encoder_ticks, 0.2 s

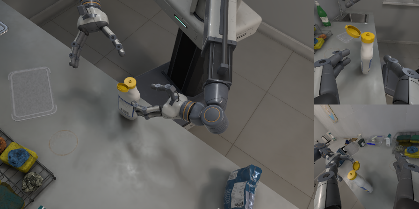R joints -22 92 39 62 -49 41, 566 214 1127, 37 87 -34, 82 -47 -32, 126, tips 0 -75 146, 12 74 147, -12 74 147. L joints 48 83 108 60 -112 -20, 475 352 1026, 31 -86 -42, -94 -34 0, 79, tips 0 49 145, 12 -46 147, -12 -47 147. Torso joints 685. Camera 814 730 1780, -39 -37 -84, -81 57 13
1798,3093,39,2751,1488,2511,126,0,-75,146,12,74,147,-12,74,147,2596,2990,108,2727,773,1822,79,0,49,145,12,-46,147,-12,-47,147,685

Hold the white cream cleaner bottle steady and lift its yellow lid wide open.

1806,3093,36,2756,1481,2505,126,0,-75,146,12,74,147,-12,74,147,2614,2999,116,2724,752,1820,79,0,48,145,12,-47,147,-12,-48,146,685
